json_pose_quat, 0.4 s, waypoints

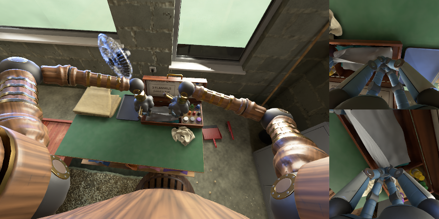R 554 -43 937, 4 12 -99, 30 -95 -10, 0, tips 0 -8 180, 10 0 181, 0 11 184, -10 2 183. L 556 151 933, 3 -11 -99, -70 71 -10, 0, tips 0 11 181, 12 4 184, -1 -7 182, -11 1 182. Camera 105 3 1707, 53 4 -85, 7 -100 0
{"right": {"position": [0.554, -0.043, 0.937], "rotation": [0.057, -0.987, -0.150, -0.028], "gripper": 0.000, "thumb": [0.000, -0.008, 0.180], "index": [0.010, 0.000, 0.181], "middle": [0.000, 0.011, 0.184], "ring": [-0.010, 0.002, 0.183]}, "left": {"position": [0.556, 0.151, 0.933], "rotation": [0.006, 0.378, -0.924, 0.056], "gripper": 0.000, "thumb": [0.000, 0.011, 0.181], "index": [0.012, 0.004, 0.184], "middle": [-0.001, -0.007, 0.182], "ring": [-0.011, 0.001, 0.182]}}

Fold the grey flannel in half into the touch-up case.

{"right": {"position": [0.569, -0.042, 0.924], "rotation": [0.048, -0.995, -0.080, -0.023], "thumb": [0.000, 0.019, 0.161], "index": [-0.029, 0.000, 0.150], "middle": [0.000, -0.035, 0.152], "ring": [0.034, 0.000, 0.151]}, "left": {"position": [0.576, 0.150, 0.919], "rotation": [0.008, 0.380, -0.924, 0.045], "thumb": [0.000, -0.020, 0.161], "index": [-0.033, 0.000, 0.151], "middle": [0.000, 0.037, 0.152], "ring": [0.030, 0.000, 0.151]}}
